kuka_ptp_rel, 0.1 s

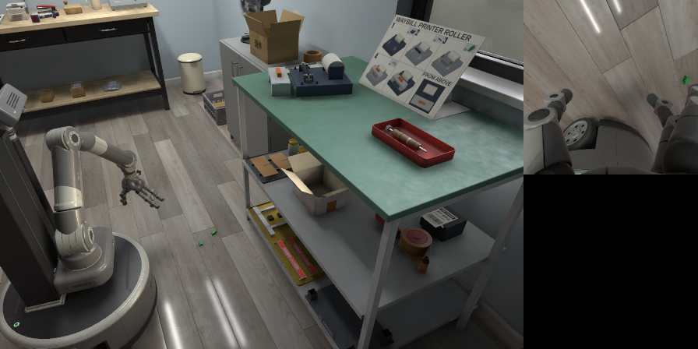R joints -88 32 -25 110 7 49 64, 253 473 244, 0 0 -100, 91 -41 0, 133, tips 0 -80 176, 30 124 157, 0 76 179, -30 123 158. Torso joints 95. Base. Camera 513 -1202 1478, 21 80 -57, 96 -27 -3

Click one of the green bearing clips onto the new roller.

PTP_REL {A1 1.42, A2 0.97, A3 -0.49, A4 0.26, A5 1.67, A6 -0.79, A7 1.18}
GRIP(116.8)
SET_thumb({thumb_x 0.0, thumb_y 1.1, thumb_z -0.1})
SET_middle({middle_x 0.0, middle_y -3.4, middle_z -0.1})
